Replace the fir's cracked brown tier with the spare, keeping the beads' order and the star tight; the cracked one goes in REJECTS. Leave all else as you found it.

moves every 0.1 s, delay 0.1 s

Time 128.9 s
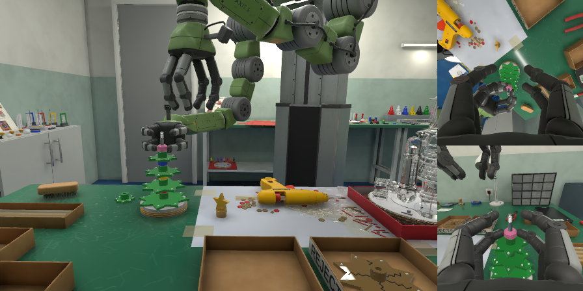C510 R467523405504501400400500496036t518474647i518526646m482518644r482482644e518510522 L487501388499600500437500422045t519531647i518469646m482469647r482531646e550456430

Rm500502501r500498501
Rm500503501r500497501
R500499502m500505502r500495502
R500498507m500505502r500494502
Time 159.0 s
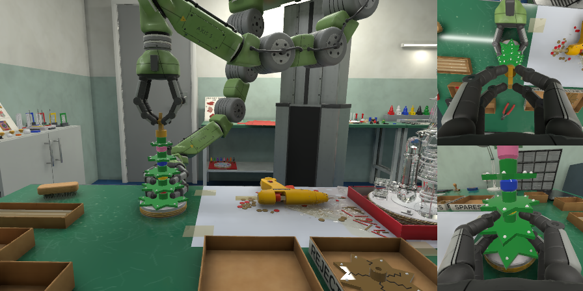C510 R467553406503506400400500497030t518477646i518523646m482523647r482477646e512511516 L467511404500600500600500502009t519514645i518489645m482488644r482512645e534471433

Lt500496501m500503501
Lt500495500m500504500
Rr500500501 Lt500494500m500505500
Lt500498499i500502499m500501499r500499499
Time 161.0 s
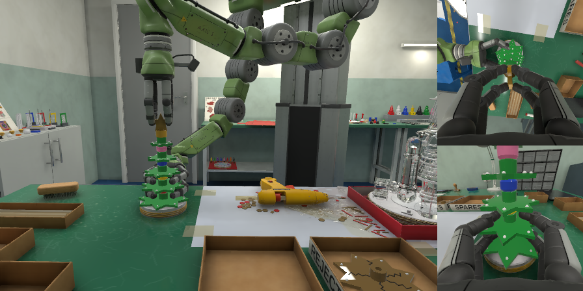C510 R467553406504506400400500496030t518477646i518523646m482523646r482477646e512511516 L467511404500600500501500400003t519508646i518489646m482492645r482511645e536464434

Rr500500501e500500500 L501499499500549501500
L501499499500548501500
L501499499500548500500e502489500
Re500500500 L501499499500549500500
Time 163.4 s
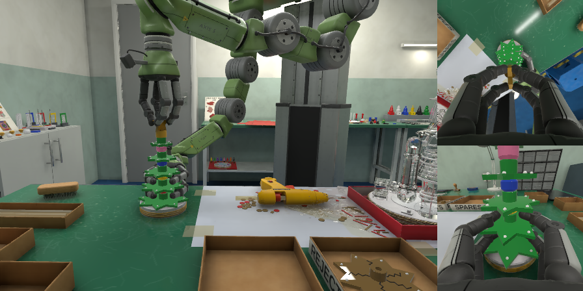C510 R467553406504506400400500496030t518477646i518523646m482523647r482477647e512511516 L467511404500600500427500568003t519508646i518489645m482492645r482511645e537459435

L500499499500521500500
Re500499500 L500499499500521500500e498503499
Rm500498500 L500499499500516500500
L500499500500508500500
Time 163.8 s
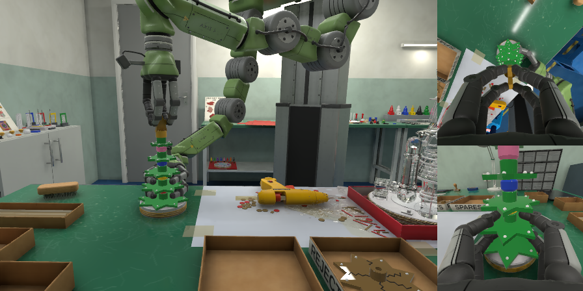C510 R467553406504506400400500496030t518477646i518523646m482523647r482477647e512511516 L467511404500600500450500586003t519508646i518489645m482492645r482511645e537458434

hold
hold
Rr500500499 L500499499500505500500
L500499499500510500500
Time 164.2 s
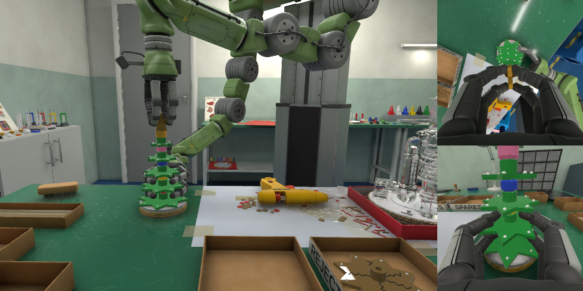C510 R467553406504506400400500496030t518477646i518523646m482523647r482477647e512511516 L467511404500600500456500590003t519508646i518489645m482492645r482511645e537459435

L500499500500515500500
L500499500500519500500
L500499500500521500500
L500499499500521500500
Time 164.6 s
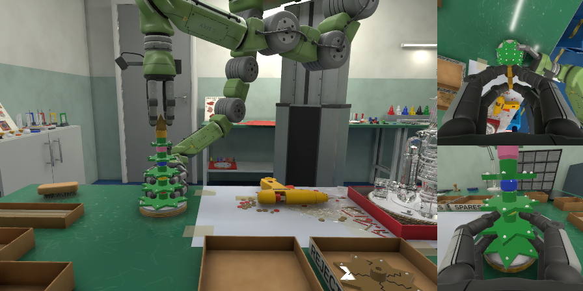C510 R467553405503506400400500497030t518477646i518523646m482523647r482477646e512511516 L467511404500600500474500597003t519508646i518489645m482492645r482512645e537458435

Re500499500 L500499500500521500500e499502499
L500499500500519500500
L500499500500512500500
L500499500501505500500m500512495
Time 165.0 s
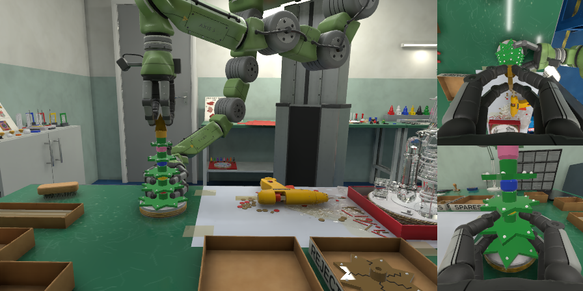C510 R467553405503506400400500497030t518477646i518523646m482523647r482477646e512511516 L467511404500600500503500600003t519508646i518489645m482493645r482512645e537458435

Rr500500501
hold
Lt500494497i500511495m500509496r500489495
Lt500498499i500504499m500503499r500496499
Rm500498499 Lt500501500i500499500m500499500r500501500
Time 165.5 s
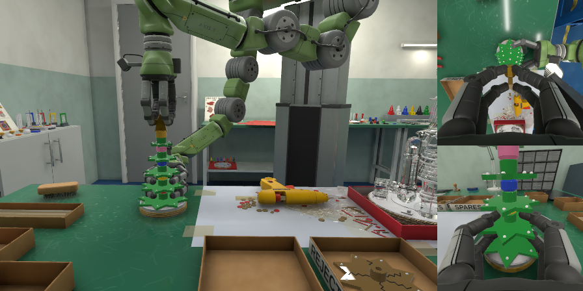C510 R467553406503506400400500496030t518477646i518523646m482523647r482477647e512511516 L467511404500600501507499600004t519509646i518489646m482492646r482512645e537457434

Lt500501500i500499500m500499500r500501500
Lt500502500i500498500m500498500r500502500
Lt500502500i500498500m500498500r500502500
Lt500507500i500494500m500493500r500506500
Rr500500499 Lt500512500i500489500m500487500r500512500
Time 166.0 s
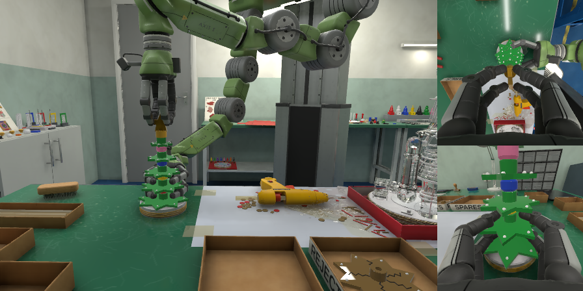C510 R467553406504506400400500496030t518477646i518523646m482523646r482477647e512511516 L467511404500600501507499600010t519512646i518486646m482489646r482515646e537457434

Lt500516500i500484500m500482500r500517500
Lt500513501i500488501r500512501
Lt500507500r500506500
Lr500501500
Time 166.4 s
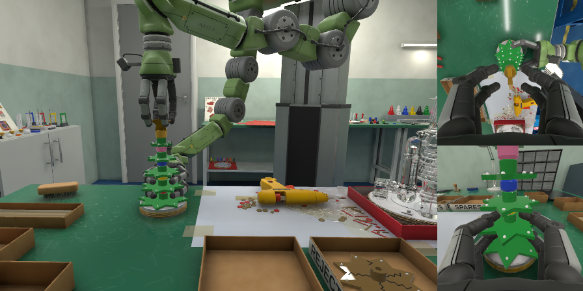C510 R467553405504506400400500496030t518477646i518523646m482523646r482477646e512511516 L467511404500600501507499600041t519528647i518471647m482473646r482530646e537457434

Lt500501500i500499500
Rm500499500
hold
hold
Rr500500501
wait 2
L501499499500496500500
L501498499500490500500
L501496500500481500500
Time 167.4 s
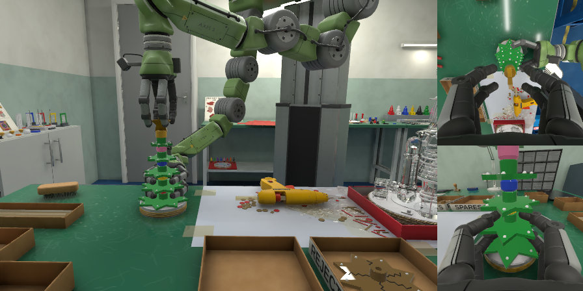C510 R467553406504506400400500496030t518477646i518523646m482523647r482477647e512511516 L467511404500600501506499600044t519530647i518470647m482471646r482530646e537457434

Rm500498500 L501495500500471500500
L500493500500460500500
L500491500500452500500
L500490500499448500500
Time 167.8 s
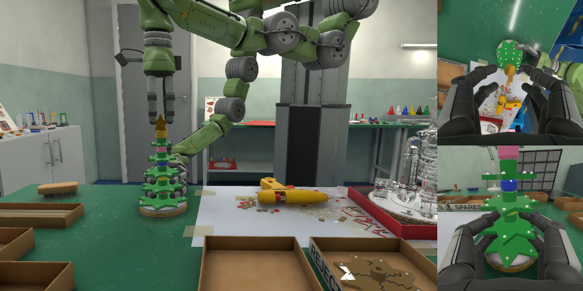C510 R467553406504506400400500496030t518477646i518523646m482523647r482477647e512511516 L467509404500600501467499594044t519530647i518470647m482471646r482530646e537459434

L501492500500445500500
Rr500500499 L501495500500444500500
L501498499500444500500
L500499500500444500500
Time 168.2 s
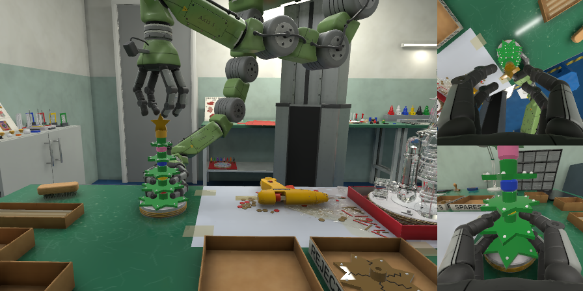C510 R467553406504506400400500496030t518477646i518523646m482523647r482477647e512511516 L467506404499600500411499545044t519530647i518470647m482471646r482530646e536461434

L500500500500444500500
L501500500500444500500
L501500500500444500500
L501500500500444500500e497503499
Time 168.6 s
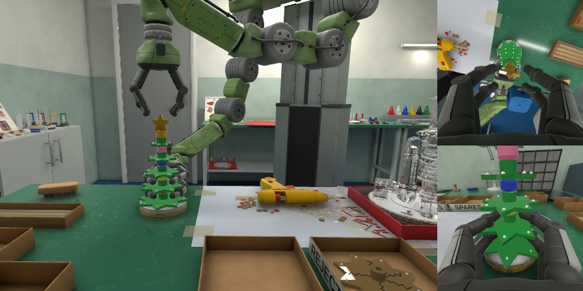C510 R467553405503506400400500497030t518477646i518523646m482523647r482477646e512511516 L467505404499600499405499467044t519530647i518470647m482471646r482530646e535465434

L500500500501448500500
L500500500501467500500e498498499
Re500501501 L501500499500487500500
Rr500500501
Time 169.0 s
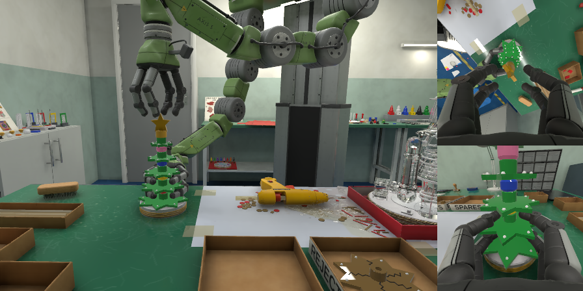C510 R467553405503506400400500497030t518477646i518523646m482523647r482477646e512510516 L467506404500600500447500415044t519530647i518470647m482471646r482530646e535466433

hold
L500499500500498500500
L500501500500485500500
L500503500500471500500t500497500i500503500m500502501r500498501e499501500
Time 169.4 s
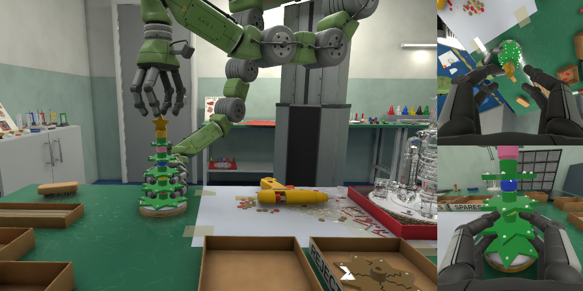C510 R467553406503506400400500497030t518477646i518523646m482523647r482477647e512511516 L467506404500600499449499414044t519530647i518470647m482471646r482530646e535466434

L501509500500466500500t500491500i500509500m500508501r500493501
Rm500499499 L501513500500468500500t500489500i500512500m500511500r500489500
L501513500500476500500t500497499i500504499m500504499r500496499
L500508500500485500500t500494498i500509497m500509497r500490497
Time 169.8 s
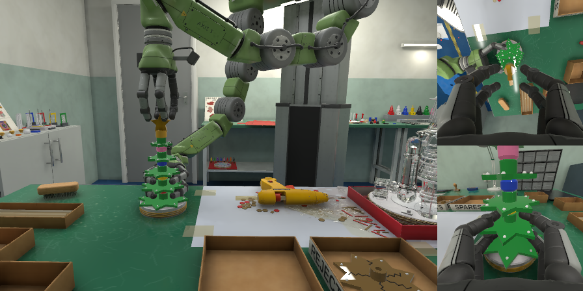C510 R467553406504506400400500496030t518477646i518523646m482523647r482477647e512510515 L467509404500600499490499401029t519522647i518477647m482477647r482525647e535469434

Rr500500499 L501504500500493500500t500495500i500504500m500504500r500496500
Lt500497501
Lt500497501i500502501m500502501r500498501
Lt500496500i500504500m500504500r500496500
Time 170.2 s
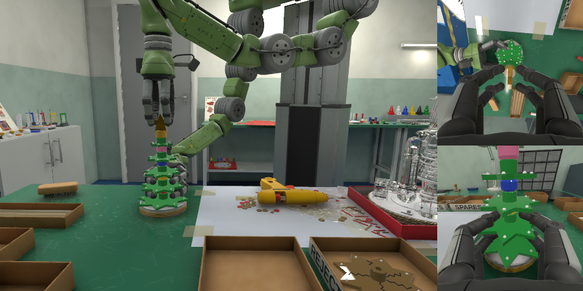C510 R467553405504506400400500496030t518477646i518523646m482523646r482477646e512510515 L467511404500600499504499400018t519517646i518483646m482482646r482518646e535471434

Lt500495500i500505500m500504500r500496500
Rm500499500 Lt500495500i500504500m500504500r500496500
Lt500495500i500504500m500504500r500496500
Lt500495500i500505500m500504500r500496500
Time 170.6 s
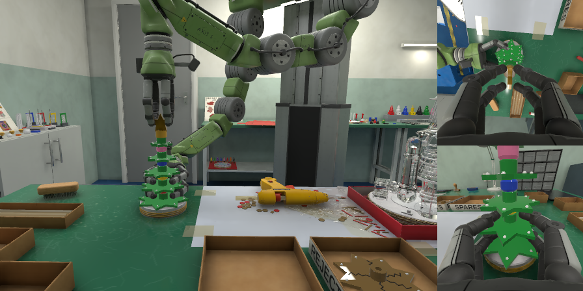C510 R467553405504506400400500496030t518477646i518523646m482523646r482477646e512510515 L467511404500600499504499400009t519512647i518487646m482486646r482514646e535471434

Rr500500501 Lt499500500m500504500r500496500
Li500499500m500499500r500496501
Lt500500499r500496500
Rm500498500 Lt500495498i500506498m500505498r500496498
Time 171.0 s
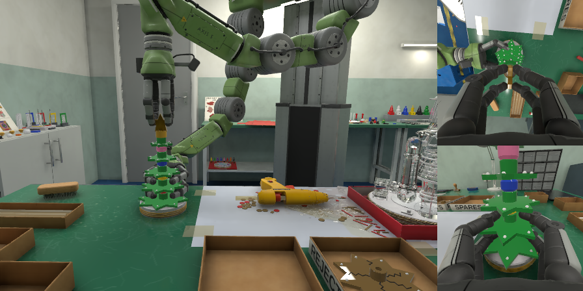C510 R467553406504506400400500496030t518477646i518523646m482523646r482477647e512510515 L467511404500600499503499400006t518511647i518489647m482489647r482511647e535471434

Lt500490497i500513495m500512496r500490495
L500500500t500487495i500519492m500518492r500485492
Rm500498500 Lr500485492
L500500500500501500500
L500500500500508500500m500516493
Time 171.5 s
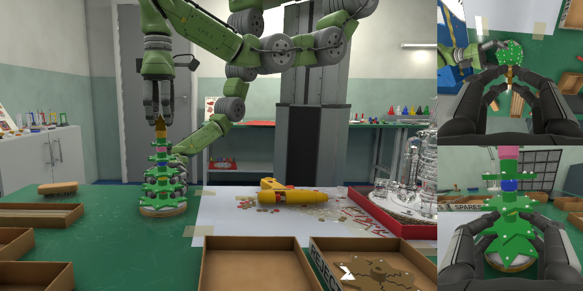C510 R467553406504506400400500496030t518477646i518523646m482523647r482477647e512510516 L467511404500600499503499400003t518509647i518490646m482490646r482509646e535471434

Rm500498500 L500500500500516500500
L501500500500524500500
L501500499500529500500
Rr500499499 L500500499501532501500
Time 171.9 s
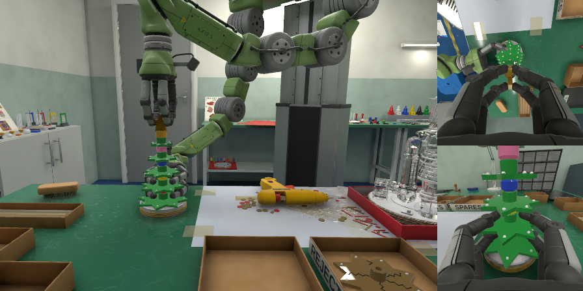C510 R467553406504506400400500496030t518477646i518523646m482523647r482477647e512510516 L467511404500600499483499401003t518509647i518490647m482491646r482510646e535470434

L500500499501533501500
L501500500500533500500
L501500500500533500500
L500500500500533500500
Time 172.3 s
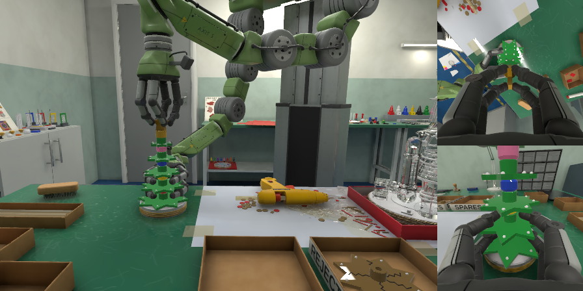C510 R467553405503506400400500497030t518477646i518523646m482523647r482477646e512510515 L467511404500600500441500419003t518508646i518490647m482491646r482510646e535468434

L500500500500533501500m500513494r500485494
L501499500500533501500
L501500500500532500500
Rr500500501 L500500499500533500500i500519491r500484493
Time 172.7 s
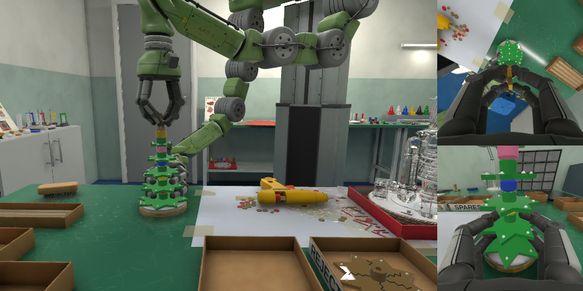C510 R467553405503506400400500497030t518477646i518523646m482523647r482477646e512510516 L467511404499600500411499454003t518508646i518489647m482492646r482511647e536467434

Rm500499499 L500500500500533500500
L501500500500533500500
Rr500501500 L501500500500533500500
Re499501500 L501500499500533500500e501490500
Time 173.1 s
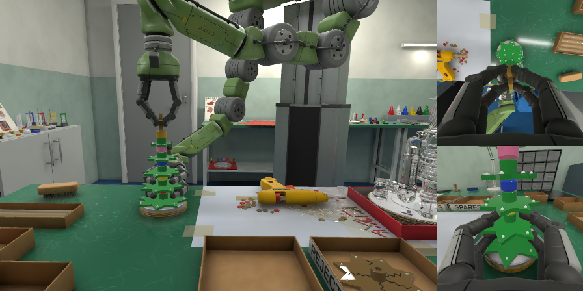C510 R467553406503506400400500497030t518477646i518523646m482523646r482477647e512510516 L467511404500600500400500498003t519507646i518489647m482492646r482511647e536465434

L501500499500531500500
L500500500500520500500m500510495
Rm500499500 L500499500500509500500
Lt500494497i500521490m500507497r500480491
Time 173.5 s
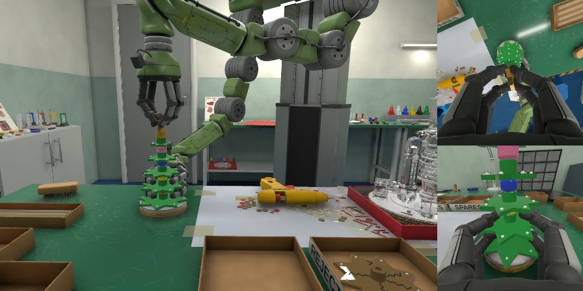C510 R467553406503506400400500497030t518477646i518523646m482523646r482477647e512511516 L467512404500600500407500537001t519505645i518488647m482495644r482513647e537462435

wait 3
L501497500
L501495500
Li500522489m500506498r500481491
hold
hold
L500496500500503501500
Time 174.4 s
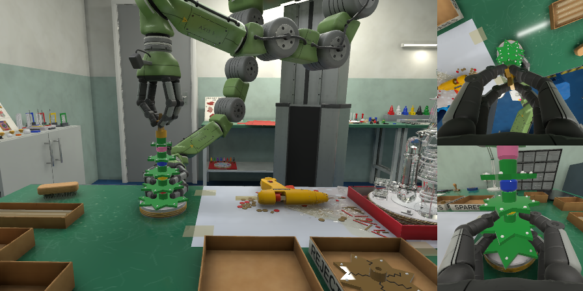C510 R467553405503506400400500497030t518477646i518523646m482523646r482477647e512511516 L467512404500600500408500538001t519505645i518487648m482495645r482514647e537462435

Rr500501499 L500496500500506501500
L501496500500508500500
Rm500499500 L501496500500510500500t499495498m500505498
Rm500499501 L500496500500511500500r500480491
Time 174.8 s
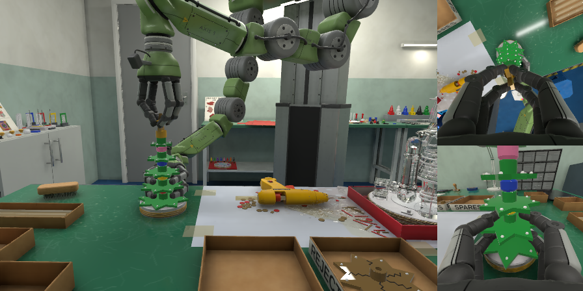C510 R467553405503506400400500497030t518477646i518523646m482523646r482477646e512511516 L467512404499600500410499544001t519504645i518487648m482496645r482514648e537461434

Rr500501500 L500495500500511500500i500523488
L501495500500507500500t500497498
Lm500503499
Lr500479490
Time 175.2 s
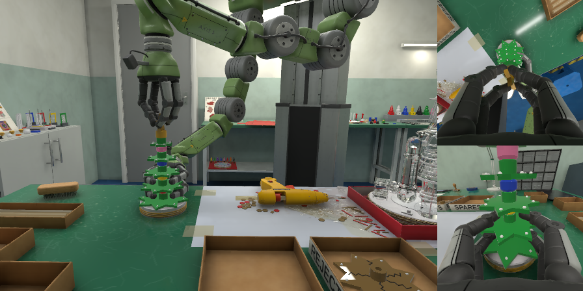C510 R467553405503506400400500497030t518477646i518523646m482522647r482476646e512511516 L467512404500600501416499555000t518503644i518487648m482496644r482515648e537460434

Lt500497499
L501499500500500500500
Rm500501500r500502500 Lm500502499
Lr500479490
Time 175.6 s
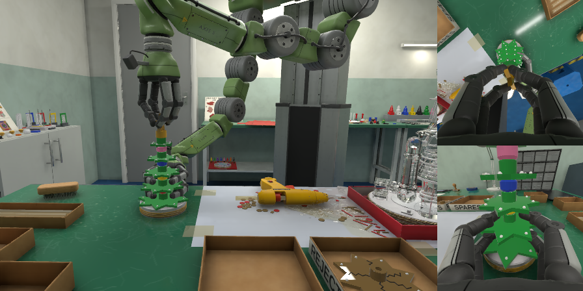C510 R467553406503506400400500497030t518477646i518523646m482522647r482476647e512511516 L467512404500600501416499555000t518504644i518487647m482496645r482514648e537461434

hold
L501500500500500500500
Lt500498499m500503499
Lr501479490
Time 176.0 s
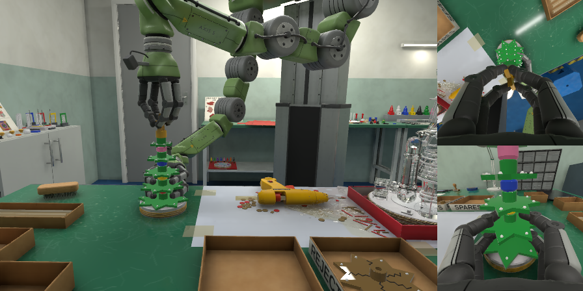C510 R467553406503506400400500497030t518477646i518523646m482523647r482477647e512511516 L467512404500600501416499554000t518504645i518488647m482496645r482514647e537461434

Rm500499499 L501499500
Lr501480491
L501497500500495500500t500499500i500510496m500502500r500490497
L501494500499484500500t500499500i500499500m500499500r500501500
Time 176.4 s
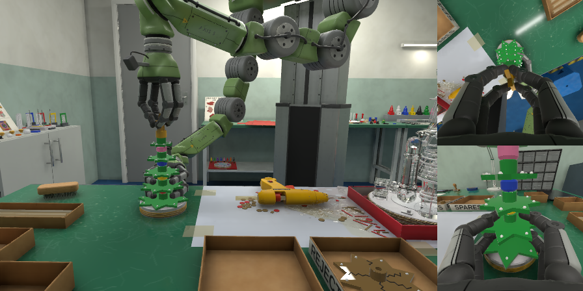C510 R467553405503506400400500497030t518477646i518523646m482523646r482477647e512511516 L467512404500600501416499554000t519504645i518489646m482496645r482513647e537461434

L500494500499478500500t500501500r500501500
L500495501500479500500t500501499i500498499m500499499r500502499
Rm500499500 L501498501500483500500t500501499i500499500m500500499r500502500
Rt500499500i500501500m500500501r500500499 L501499500500486500500t500501499i500497500m500500499r500504500
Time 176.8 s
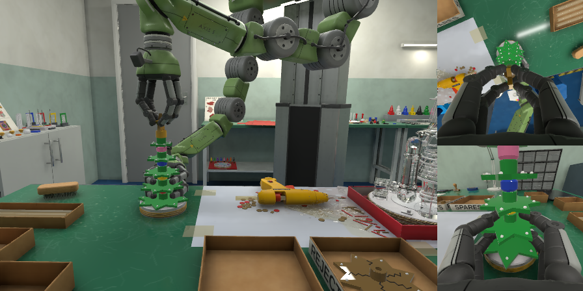C510 R467553405504506400400500496030t518477646i518523646m482523646r482477647e512510516 L467511404499600500405499531006t519508646i518486647m482491646r482514647e537461434

R503504504499500500500t500495500i500505500m500505500r500495499 L501497500500490500500t500509499i500492500m500491499r500508500
R502499505497500499500r500493499 L501492500t500517499i500487499m500483499r500513499
R501496509496499499500m500506500r500493500 L501484500t500522500i500485500m500478500r500514500
R500493515496499500500m500505500r500493500 L502474499t500513501i500490500m500486501r500509500
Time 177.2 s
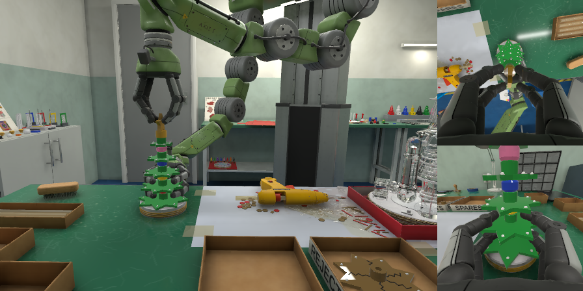C510 R467552406503504400400500497037t518473647i518526646m482526646r482476646e512511516 L467509404499600500401499517022t519518645i518480647m482483646r482522647e537462434

R499492525497500500500r500498501 L506471496t500504501m500494501r500503500
R500495534498500500500m500500501r500501501 L512475491i500499500
R500497540m500498500 L519484483m500501500
R499496541 L525494474
